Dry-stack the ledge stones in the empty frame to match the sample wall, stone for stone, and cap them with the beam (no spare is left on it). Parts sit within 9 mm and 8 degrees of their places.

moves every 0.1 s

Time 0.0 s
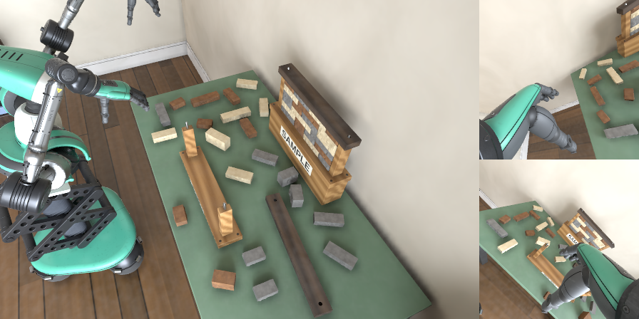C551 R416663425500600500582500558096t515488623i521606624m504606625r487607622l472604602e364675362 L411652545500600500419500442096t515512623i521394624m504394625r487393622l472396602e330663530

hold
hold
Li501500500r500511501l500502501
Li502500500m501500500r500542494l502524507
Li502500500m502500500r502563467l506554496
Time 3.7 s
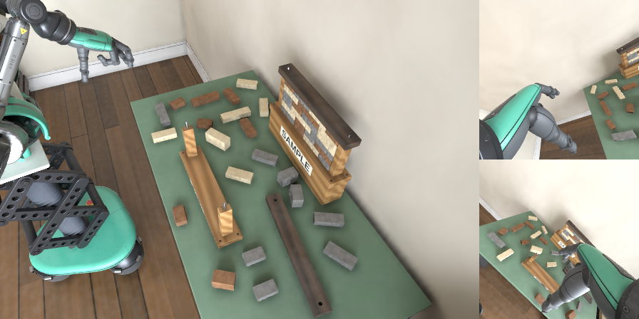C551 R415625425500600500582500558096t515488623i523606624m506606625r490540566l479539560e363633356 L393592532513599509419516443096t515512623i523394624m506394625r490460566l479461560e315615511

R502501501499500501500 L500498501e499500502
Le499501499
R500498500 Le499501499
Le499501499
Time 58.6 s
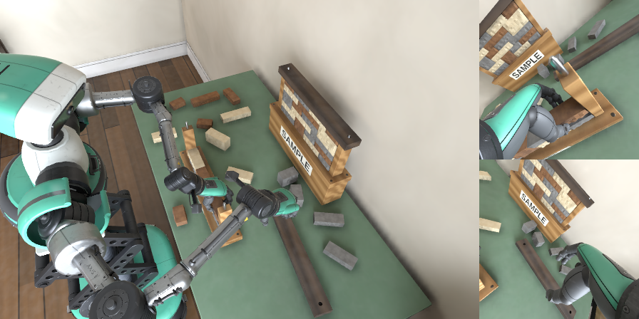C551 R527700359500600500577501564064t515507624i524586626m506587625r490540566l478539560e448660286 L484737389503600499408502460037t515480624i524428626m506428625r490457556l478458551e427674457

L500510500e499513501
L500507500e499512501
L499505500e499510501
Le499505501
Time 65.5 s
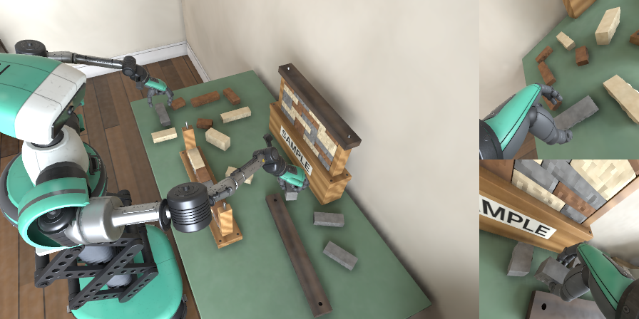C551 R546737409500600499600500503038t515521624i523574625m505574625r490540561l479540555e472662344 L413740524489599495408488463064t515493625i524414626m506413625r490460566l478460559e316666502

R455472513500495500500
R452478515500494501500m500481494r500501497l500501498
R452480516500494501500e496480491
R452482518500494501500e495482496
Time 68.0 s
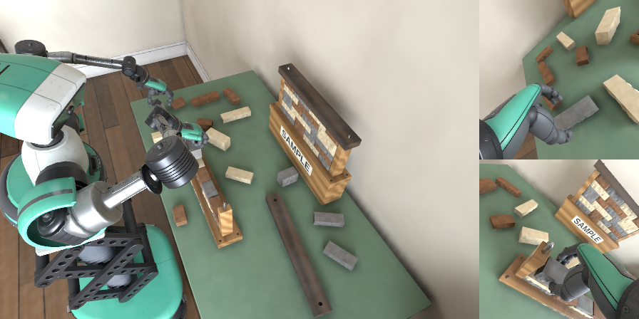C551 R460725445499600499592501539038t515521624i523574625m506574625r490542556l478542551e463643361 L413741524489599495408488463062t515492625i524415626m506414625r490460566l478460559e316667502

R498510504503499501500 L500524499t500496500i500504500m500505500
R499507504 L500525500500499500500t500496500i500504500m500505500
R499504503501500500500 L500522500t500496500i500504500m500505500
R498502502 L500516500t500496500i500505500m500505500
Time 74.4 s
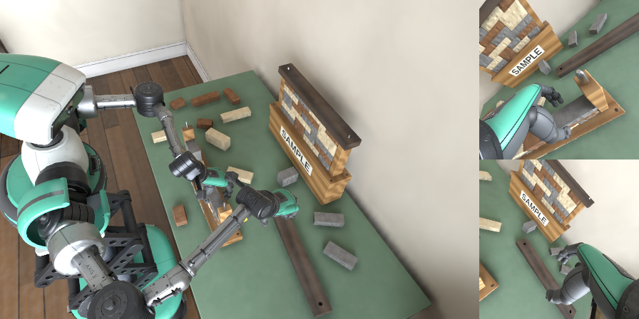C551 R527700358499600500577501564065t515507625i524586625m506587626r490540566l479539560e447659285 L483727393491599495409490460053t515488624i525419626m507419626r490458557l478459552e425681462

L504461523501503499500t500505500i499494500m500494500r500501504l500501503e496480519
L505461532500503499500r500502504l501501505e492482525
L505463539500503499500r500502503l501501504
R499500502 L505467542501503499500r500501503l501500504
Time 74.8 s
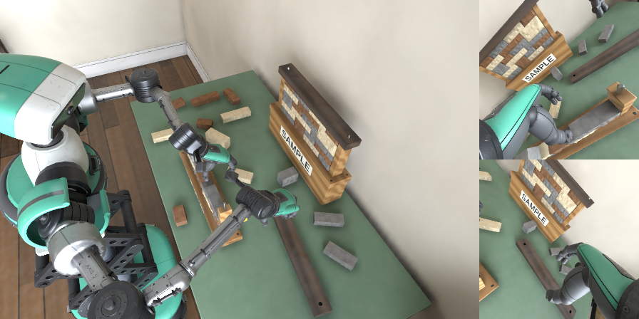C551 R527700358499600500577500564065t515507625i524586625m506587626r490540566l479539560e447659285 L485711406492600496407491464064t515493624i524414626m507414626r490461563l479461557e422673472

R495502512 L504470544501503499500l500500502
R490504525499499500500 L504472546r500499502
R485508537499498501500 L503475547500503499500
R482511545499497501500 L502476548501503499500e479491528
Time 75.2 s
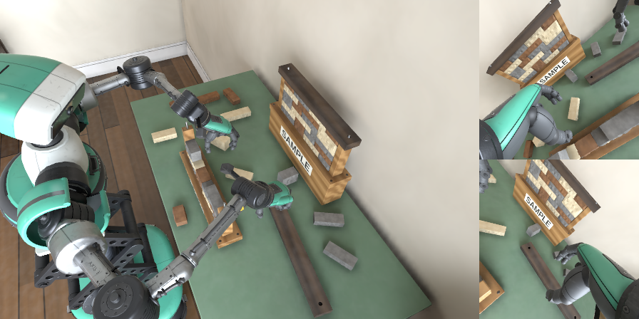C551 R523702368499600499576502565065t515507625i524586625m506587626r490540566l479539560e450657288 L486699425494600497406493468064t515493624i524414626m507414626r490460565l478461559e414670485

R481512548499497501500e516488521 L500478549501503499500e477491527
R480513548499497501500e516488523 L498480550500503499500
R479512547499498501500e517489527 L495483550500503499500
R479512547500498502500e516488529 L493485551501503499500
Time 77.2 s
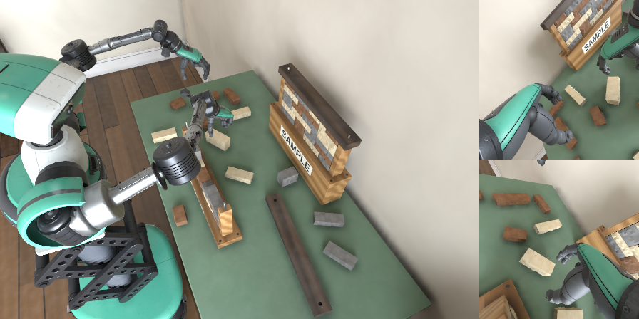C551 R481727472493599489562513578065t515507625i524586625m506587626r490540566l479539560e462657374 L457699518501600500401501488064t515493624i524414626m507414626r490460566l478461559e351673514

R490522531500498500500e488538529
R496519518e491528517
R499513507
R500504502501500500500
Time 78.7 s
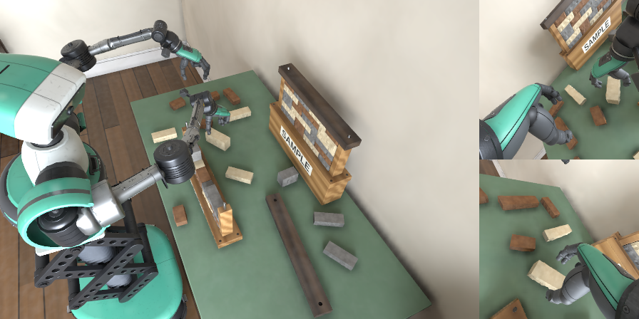C551 R478737481492599489560513579063t515507625i524585625m506586626r490540566l479539560e458671383 L457700518501600500401501488064t515493624i524414626m507414626r490460566l478461559e351674514

R501524499t500504500i500495500m500495500e499523500
R501525499t500504500i500495500m500495500e498523501
R499523500t500504500i500495500m500495500e497519501 L500500500
R500516500t500504500i500495500m500494500e498514501
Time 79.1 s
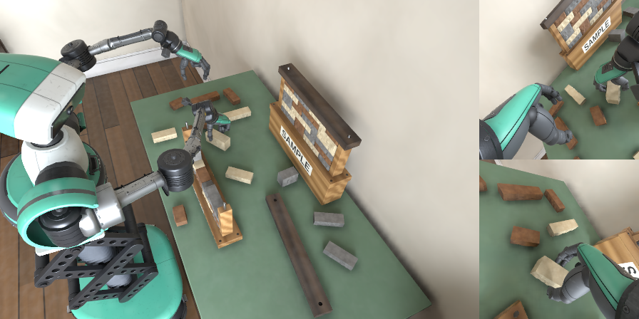C551 R479747481492599489559514579050t515513625i524577626m506579626r490540566l479539560e457680383 L457700518501600500401501488064t515493624i524414626m507414626r490460566l478461559e351674514

R500509500t500504500i500494500m500494500e498510500
Rt500504500i500499500m500494500e499507500
R499501499t500504500m500500499
R499501499t500505500
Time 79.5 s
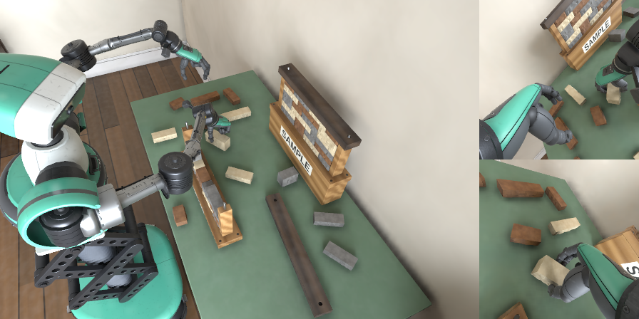C551 R479749481492599489559514579043t515517625i524575626m506574626r490540566l479539560e456683383 L457700518501600500401501488064t515493624i524414626m507414626r490460566l478461559e351674514

Rt500507499i500495499m500495499
Rt501520496i499487498m500487497r500500497l500500498
R500498499t503533489i498480495m499481494l501500497 L501498500
R500488496t504537487i498480494m499481493r500500497e505500494 L502486499500496500500
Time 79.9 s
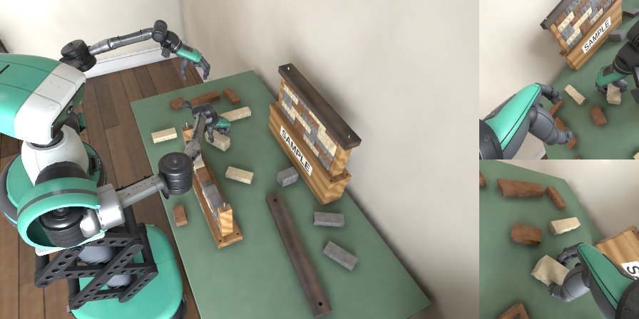C551 R478750480492599489559514579039t515519624i524573625m506573625r490540564l479539558e457683383 L457699518501600500401501488064t515493624i524414626m507414626r490460566l478461559e352674514

R502475491t504539486i498480494m499480493r500500497l501501498e510497487 L504473498499490500500
R503465479500501500500t503538487i498479494r500500497l501500498 L504460494498485499500
R505460466500503500500r500500497l500500498 L503452489498483499500e517487500
R506462457500506500500r500500497l500500498 L503449484498482499500
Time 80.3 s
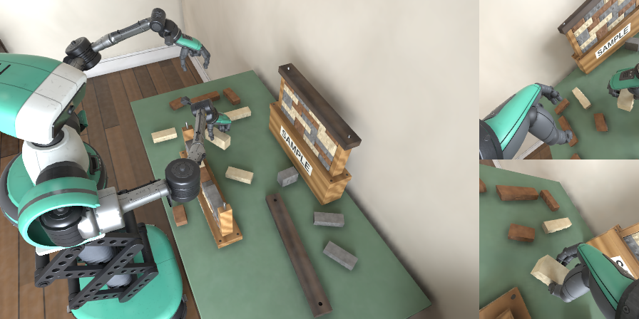C551 R480737472492599489561513578038t515519624i524572625m506573625r490540561l479540555e464680373 L459684516502600498405501469064t515493624i524414626m507413626r490460566l478461559e357670514

R506467453500509500500 L504451481498481500500
R506472452499510500500r500501497l500501498e515484456 L508454478498481500500
R507474451499511501500e511484457 L513457476499481499500
R506475450499511501500e508486456 L521462475499481499500
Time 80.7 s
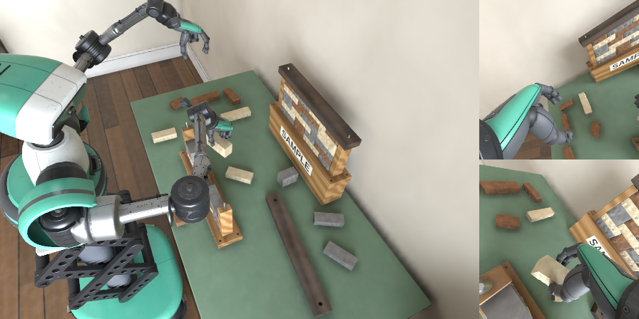C551 R483726452491599491572513569038t515519624i524572625m506573625r490541558l478541553e471674353 L463664507504600495418501443064t515493624i524414626m507413626r490460566l478461559e371663512

R505476449500510500500r500501499l500501498e505488455 L528471475499481499500
R505477449500510500500e502489455 L534489480499482499500
R505477449499511501500e499489456 L537506487499482498500
R502479449499511501500t504538486r500501499e496491457 L534525496499482498500
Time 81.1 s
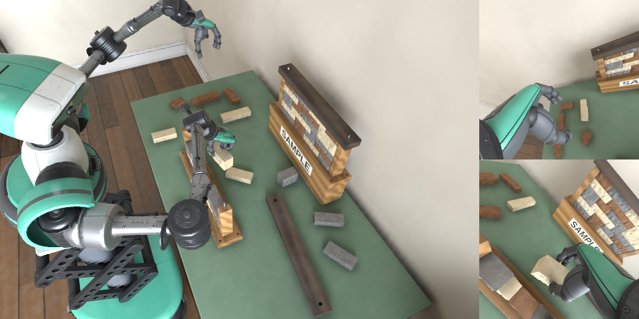C551 R485716430490599493581513557038t515519624i524572625m506573625r490541557l478542551e472669334 L477658499507600495437500423064t515493624i524414626m507413626r490460566l478461559e388656505

R500480448499511500500e493492456 L529538504499482498500
R498485447499512500500e490495455 L522545510499481497500
R496490446499512501500e486497454 L517548513499481497500
R496498447499509501500e482500453 L514549514499481497500
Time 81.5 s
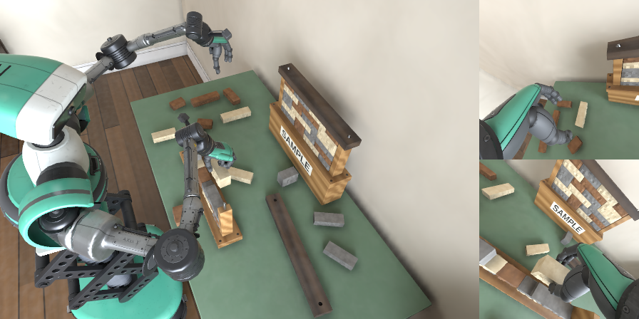C551 R484711410489599494589512544038t515520624i524573625m506573626r490542556l478542551e468667314 L487674502511599495458500409064t515493624i524414626m507413626r490460566l478461559e395662502

R497506450500505500500e478503455 L511550515499481497500
R497516464 L509552516500482498500
R499518480499501501500 L509551516500482498500
R500511493 L508551517500481498500
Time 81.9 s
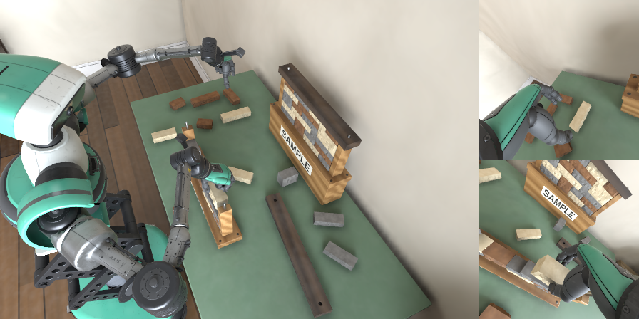C551 R483717392488599495592513538038t515520624i524573625m506573626r490542556l478542551e460670299 L493699509516599498488500401064t515493624i524414626m507413626r490460566l478461559e399671500

R500503499 L507552518500481497500
L506551517500481497500
L505550516500481497500e513516486
L505550515501481497500
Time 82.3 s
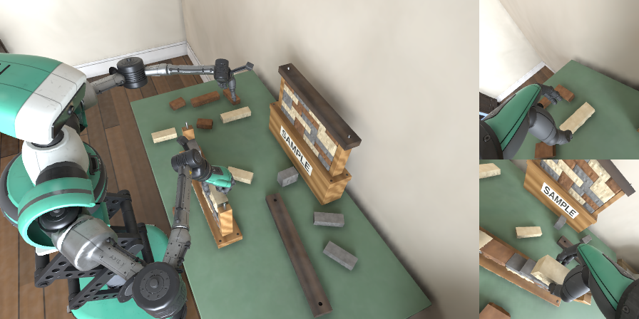C551 R483718391488599495592513537038t515520624i524573625m506573626r490542556l478542551e460670299 L496721517519598503516499401064t515493624i524414626m507413626r490460566l478461559e405679494

L504548514501482498500
L503540510501485498500
L502529506501489498500
L500515503
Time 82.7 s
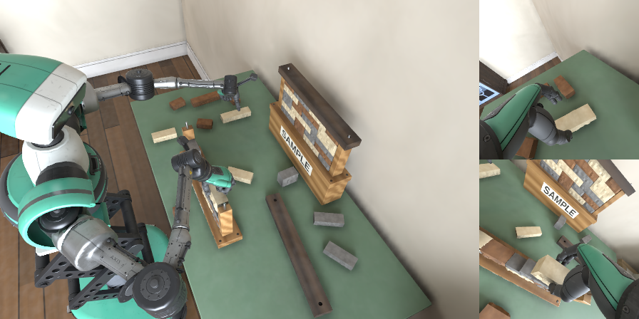C551 R483718391488599495592514537038t515520624i524573625m506573626r490542556l478542551e460670299 L498739522521597508538500408064t515493624i524414626m507413626r490460566l478461559e412686485

L499504500500498500500
Rt505537487m500479492r499501500
hold
R500499500 L499500500t500497500i500502500m499503500
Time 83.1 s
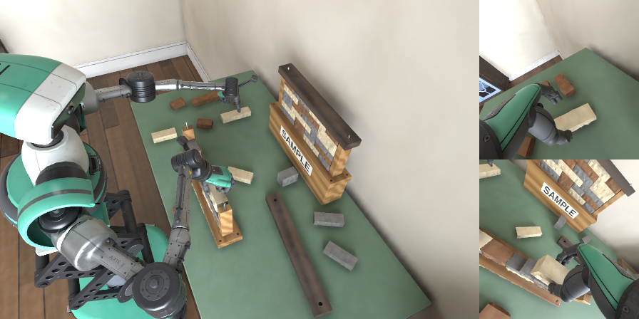C551 R483718391488599495592514537038t516519624i525573625m507573625r490543556l478542551e460670299 L498740522521597509540500408064t515493624i524414626m507413626r490460566l478461559e413686484

R500503498499500498500 L499508499t500495500i500504500m499505500
R500507495498500497500 L499516498500501500500t500495500i500504500m500505500
R500509494497500498500 L499522498t500495500i500504500m500505500
R501507494498500498500 L499525499t500496500i500505500m500505500
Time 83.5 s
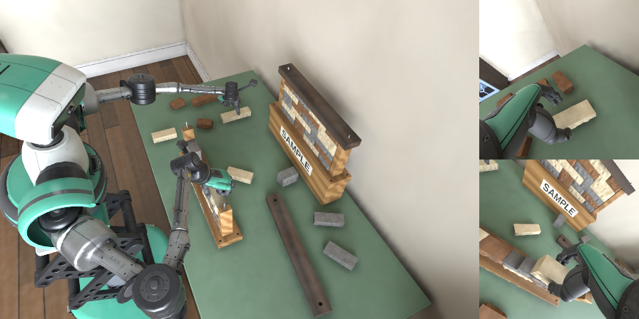C551 R484721390490599492592512537038t516519624i525572625m507573625r490543556l478542551e460671298 L497746521521597509539500408054t515488624i524418626m506419626r490460566l478461559e413689483

R501505496 L500521499t500496500i500505500m500505500
R500502497499500499500 L499515499t500496500i500505500m500505500
L499508500t500496500i500506500m500506500
L499504500t500496500i500505500m500506500
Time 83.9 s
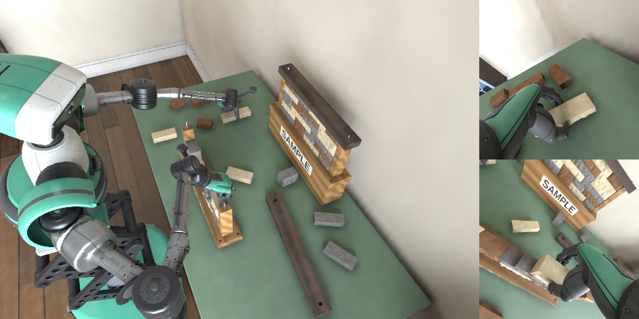C551 R484723388492599491592511537038t516519624i525572625m507573625r490543556l478542551e460672298 L497753521521597509539500408043t515483624i524425626m506425626r490460566l478461559e414692480

Lt500501500i500506500m500501500
R500498500 L500500499t500494499i500504499m500504498
Lt501479496i499510498m500511497r500499498l501499498
Lt503465490i498516496m499517494r500500497
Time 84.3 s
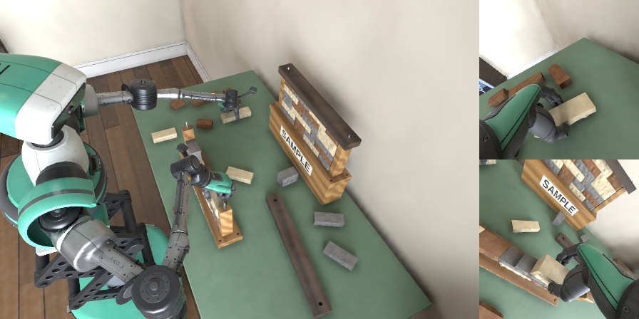C551 R484723388492599491592511537038t516519624i525572625m507573625r490543556l478542551e460672298 L498754521521597509539500408039t515481624i524428625m506428625r490459564l479461558e414692480

Lt504462487i498518495m499518493r500500497l501500497
Lt504462487i498520495m499520493r500500497l500500498
Li498520494r500500497l500500498
R498498500 Lr500500497l500500498
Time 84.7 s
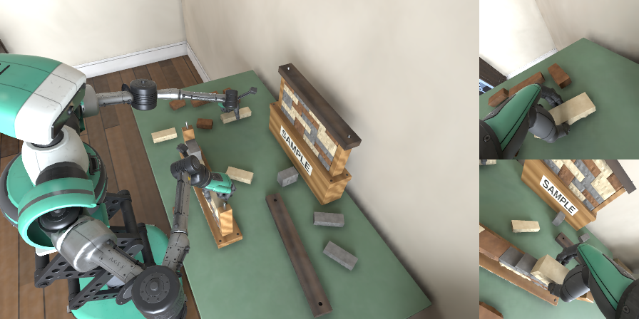C551 R484723388492599491592511537038t516519624i525572625m507573625r490543556l478542551e460672298 L498754521521597509539500408037t515481624i524428625m506428625r490460561l479460555e414692480

Lr500500497l501499498
hold
Lr500499498l500499498
hold
R500499500t501520495i498489498m499489496 L500494499500502501500
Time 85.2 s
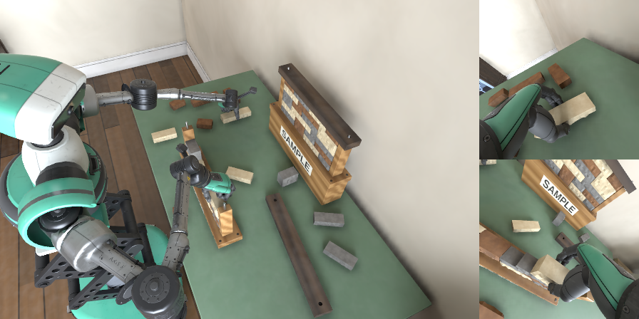C551 R484723388492599491592511537038t516519624i525573625m507573625r490543556l478542551e460672298 L497754521521598508539500408037t515481624i524428625m506428625r490459558l479459552e414692480

R501499501t501500500i500499500m500499500 L500483496500505501500r500499498l500499498
Rt500499500i500501500m500501500 L500470489500509500500e485489524
Rt500499500i500502500m500502500 L498459480500513499500e481485530
R498492499t500499500i500502500m500502500 L498457472500517499500r499498499
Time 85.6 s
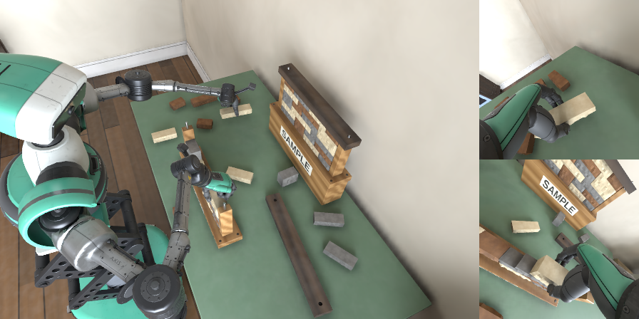C551 R484723389492599491592511537043t517516625i525575626m507575626r490543556l478542551e460672298 L497741515522597506524500403037t515481624i524428625m506428625r490458556l478458551e408688489

R498482499i500503500m500503500 L498458467500518500500
R504475498t499493500i500507500m500507500r500499502l500499503 L498462463500518500500
R514473496t499490500i499512500m499512500r500498506 L498463461500518500500
R528478493499499500500i499508500m499509500r500499505l501498506 L496465459499518500500
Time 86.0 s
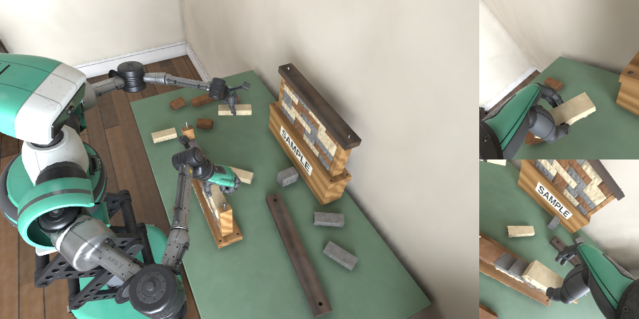C551 R488712388492599491592511537061t516509625i524585626m507584626r490541560l478541553e460669298 L497725499522597500497501400037t515481624i524428625m506428625r490457555l478458551e402684496

R541485491498496498500t499496500l501499503e500493500 L494467458499518500500e494488508
R549492490496494497500r500500502 L492470458500518500500e494488507
R552496489495493496500r500500502l500500502 L491472457500518500500t503462487e496490505
R552500489495492495500t500501500 L489474456499518500500e496492504
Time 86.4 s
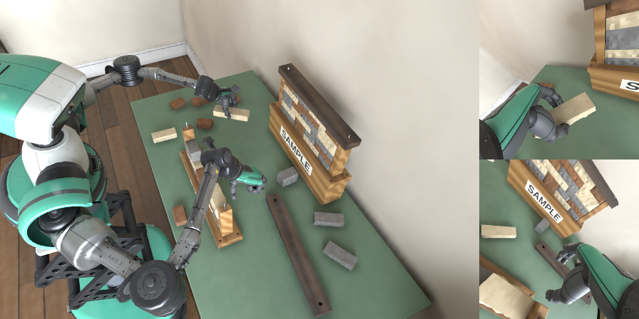C551 R509709383497599484589510545065t515506625i524586626m506587626r490541563l478540557e460667299 L493713480522597494471501404037t515481624i524428625m506428625r490457555l478458551e400679499

R551504488495492494500r500500502 L486478455499518501500e497494503
R551505487495492494500r500500502l500500502 L484481455500518500500e498494502
R550507487495492494500 L481485455500518500500
R550508486495492494500r500499501l501500501 L480490455500518500500
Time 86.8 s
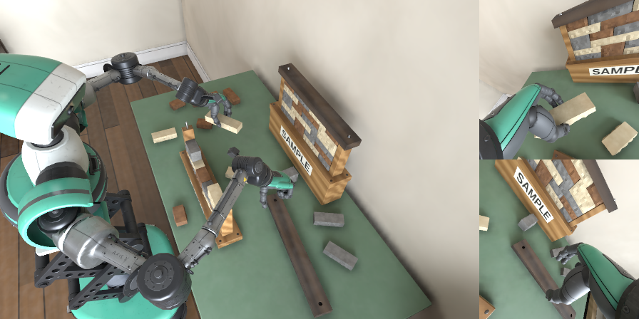C551 R532712377506597477583508555064t515507625i524586626m506587626r490541565l478540559e463668303 L486706461520597489446501416037t515481624i524428625m506428625r490457555l478458551e399677500

R550510486495491494500 L479495455499518500500
R549513484496491494500r500499501 L479499455499518501500
R548515483496492493500 L479503456499518501500e502502498
R546517481496492493500 L479508456500518500500e503503497
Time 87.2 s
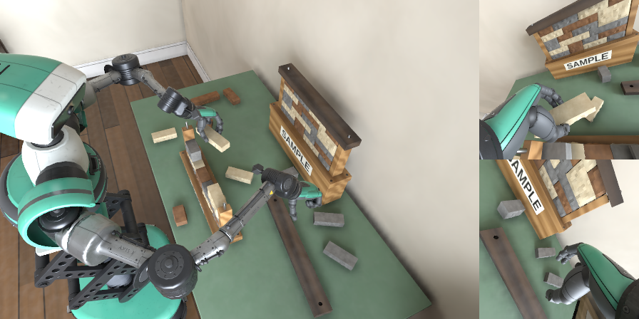C551 R553717370517595473577505564064t515507625i524586626m506587626r490540566l479540559e466671309 L477708442515598484426501433037t515481624i524428625m506428625r490457555l478458551e399678499

R545519480496492493500 L481512457500518500500e504506496
R543522478496492493500 L484519460499518500500e504510495
R541523476496492493500 L487527465499518500500e502513496
R538527474496492493500 L490530474500515500500e499514498
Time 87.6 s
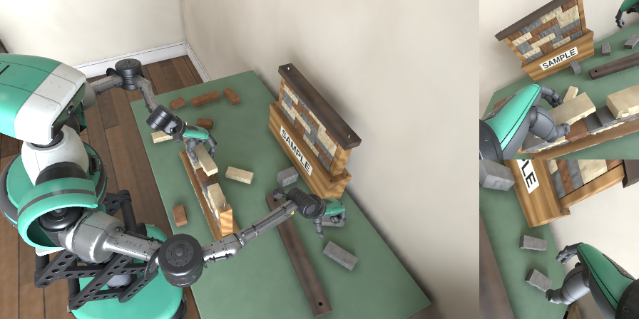C551 R572726360528591470569503573064t515507625i524586626m506587626r490540566l479540559e469675316 L470718425511598481411501455037t515481624i524428625m506428625r490457555l478458551e401682497

R535531475496492493500 L494527486500510500500e497513500
R526532479497493494500 L497518495499505500500e496509501
R515531487498496496500 L499509499e497504502
R507522494 L500500500
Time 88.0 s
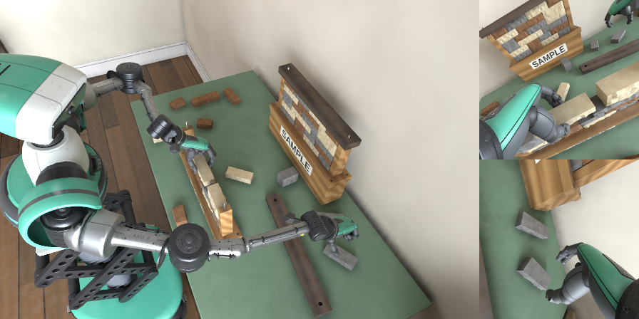C551 R582737353536588470563501578064t515507625i524586626m506587626r490540566l479540559e471682327 L469725423509598480408501461037t515481624i524428625m506428625r490457555l478458551e400686497

L499498500500500500500
R500502499500500499500 L499498500
hold
hold
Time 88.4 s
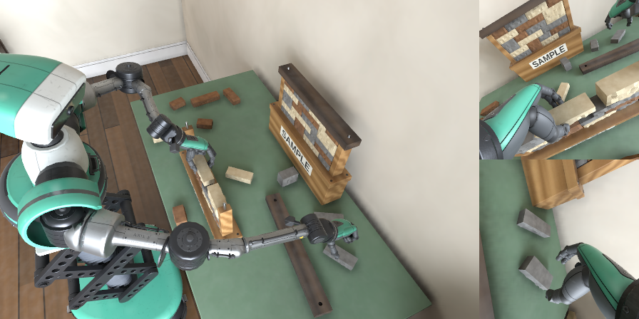C551 R582740353537588470563501578064t515507625i524586626m506587626r490540566l479540559e471683329 L469725423509598480408501461037t515481624i524428625m506428625r490457555l478458551e400686497

R499508500t500504500i500496500m500495500 L499502504
R499517499 L497505507
R499524499i500496500m500495500 L497507506
R499525500t500504500i500495500m500494500 L498507503
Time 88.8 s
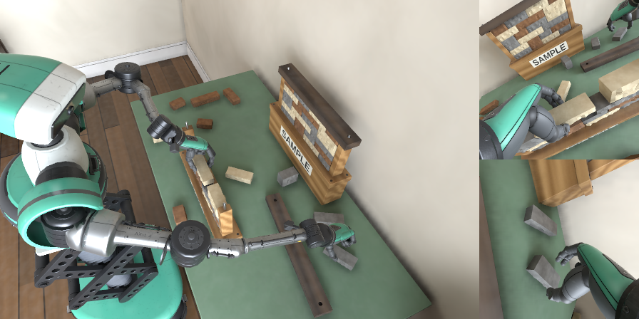C551 R582748352537588470563501578056t515511625i524582626m506581626r490540566l479540559e470686331 L469727425509598480408501461037t515481624i524428625m506428625r490457555l478458551e397687499

R500521500m500494500 L499509501
R500515500t500504500i500495500m500494500 L500510500
R499509500t500504500i500495500m500494500 L500510500
R499504500t500504500i500494500m500499500 L499509500t503461486m500519493
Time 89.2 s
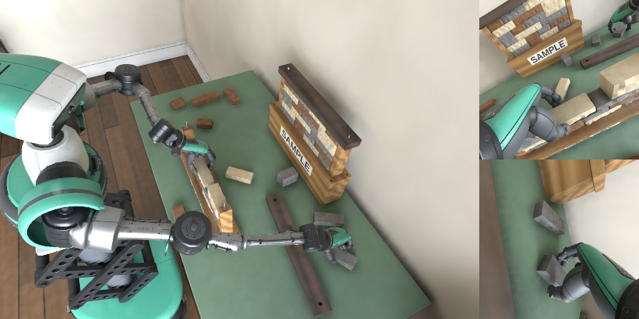C551 R582754353537588470563500578044t515516625i524575626m506575626r490540566l479540559e470689340 L469732425509598480408501461037t515481624i524428625m506428625r490457555l478458551e397689499

Rt500504500i500494500m500499499 L499507499
Rt500505500i500499500 L499504499
Rt500506499i500496499m500496499 L500501499
Rt501521495i499489497m500489497r500501498l500500498
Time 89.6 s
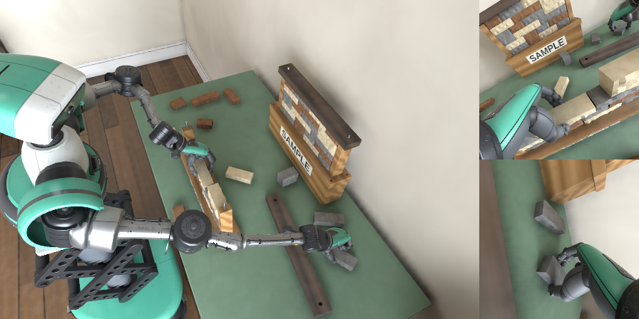C551 R582754352537588470563500578040t515518625i524573626m506574625r490540566l479540559e470689341 L469734425509598480408501461037t514481624i524428625m507428625r490457555l478458551e396691498

Rt503533490i498481495m499483494r500500497
Rt504538487i498480494m499482493l501500497
Rt504538487i498479495m499481494r500500497
Ri498479494r500500497l501501498
Ri497479494r500500497l500500498
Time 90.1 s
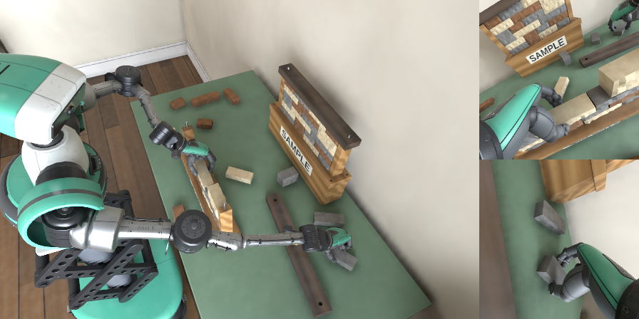C551 R582754352537588470563501578038t515519624i524572625m506572625r490540562l479540556e470689341 L469734425509598480408501461037t514481624i524428625m507428625r490457555l478458551e396691498

Rr500500497l500500498
hold
Rm500481493r500501497l500501498
hold
hold
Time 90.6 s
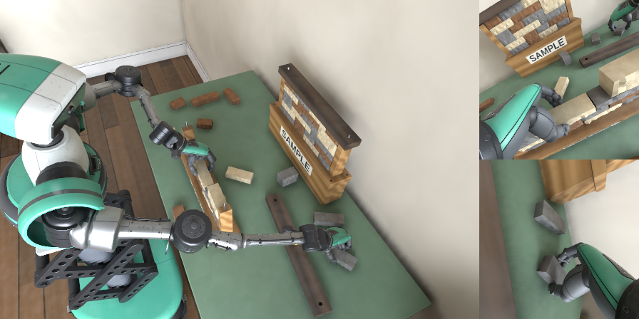C551 R582754353537588470563501578038t516519624i523572625m506572625r490541558l478541553e470689341 L469734425509598480408501461037t514481624i524428625m507428625r490457555l478458551e396691498

R501486500r500501499l500501498 L499500500t502479495i499510498m499510497
R500473502 L499501500t501500500i500501500m500501500
R495462506501502499500 Lt500501500i500499500m500499500
R486460510500503500500t502538487r500501499e497477454 L499497500t500501500i500498500m500499500
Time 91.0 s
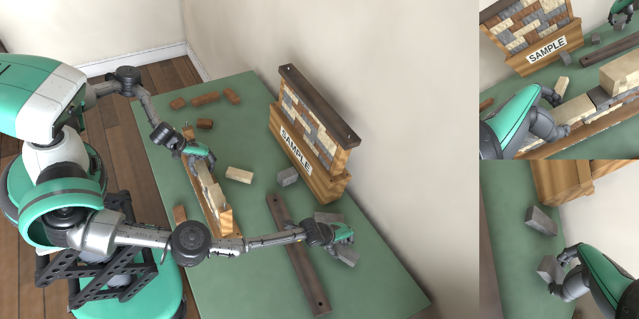C551 R582745353537588469564501577038t516519625i524572625m507572625r490542557l478542551e470686329 L469735425509598480408501461041t515483625i524427626m507427626r490457555l478458551e396691498

R475465517500504500500e495475458 L499490500t500501500i500498500m500498500
R463476521501505500500 L499482502500499499500t500502500i500498500m500498500
R454485520501506500500 L500475508501495500500t500507500i500492500m500492500r500502504l500501503e502487502
R451487519501506501500 L501471517502491501500t500510500i500487500m500488500r500501503e502483503
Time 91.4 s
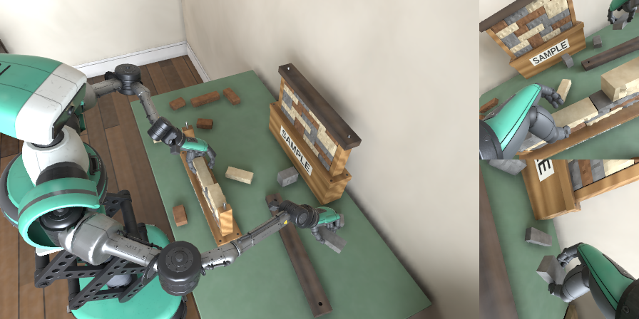C551 R568734360535587466569500572038t515519625i524572625m507572625r490542556l478542551e467677311 L469728426510598481409501458048t515486625i524423626m507423626r490457556l478458551e397688499

R450490520501505501500 L503475530502488502500t500508500i500491500r500502506l501502506e495485507
R451494523500505501500 L506483542502487502500t500503500l500501503e488489511
R453495527500505501500 L509489549503486502500l500500503e486491511
R455497530500505501500 L511495550503485502500r500500502l500500502e489494508
